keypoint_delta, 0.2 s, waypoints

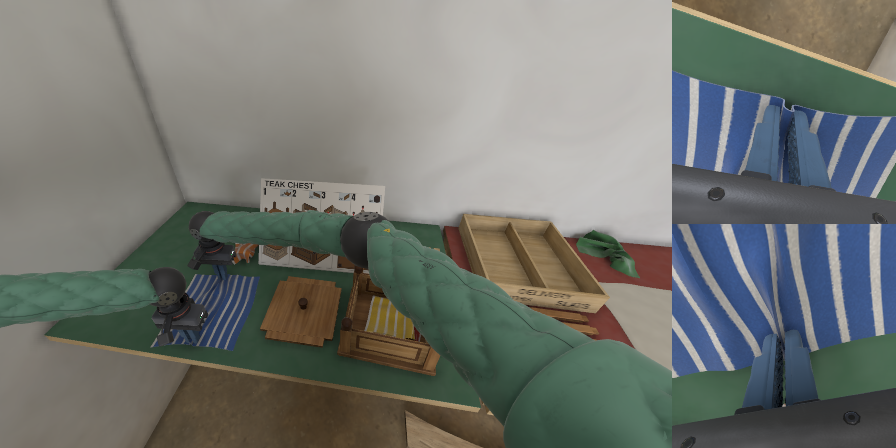R -376 705 650, 0 100 0, -100 0 5, 5. L -384 705 425, 0 100 0, -100 0 6, 9. Camera 719, 0 60 80, 100 -1 0

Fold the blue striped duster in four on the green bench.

R501503500496500501505500500 L500502500505499500496499500
